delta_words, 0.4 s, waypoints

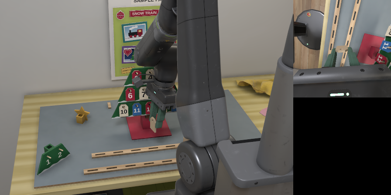R 39 692 970, -14 99 -8, -48 0 88, 30. Base. Camera 838, 1 53 85, 100 -1 0

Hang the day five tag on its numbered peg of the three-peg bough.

R right 15 up 45 away 34 cw 40 close 30
